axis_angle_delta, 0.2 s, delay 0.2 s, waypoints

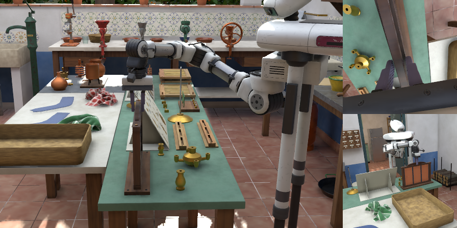R 657 252 262, 0 0 -100, 87 49 0, 24. Base. Camera -144 1582 690, 43 -86 -28, -89 -45 1

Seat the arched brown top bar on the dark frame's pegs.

position: 0.0 0.0 4.5; rotation: -0.48 0.70 0.53 0.2; gripper: 6.0
base: 0.0 0.0 0.0
